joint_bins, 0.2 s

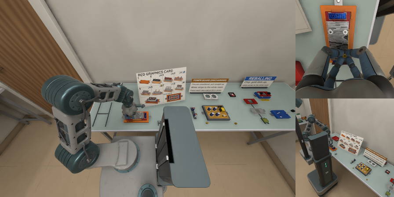R joints -4 123 20 122 0 37 -165, 67 -277 61, 0 0 -100, 69 72 0, 14, tips 0 -16 157, 16 0 157, 0 16 157, -16 0 157. Torso joints 582. Base. Head -90 52. Camera -60 88 747, 0 -62 -79, -100 0 0

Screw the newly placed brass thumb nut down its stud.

129 127 128 129 128 128 137 14 128 129 128 127 128 127 128 127 127 129 128 127 128 128 128 128 128 128
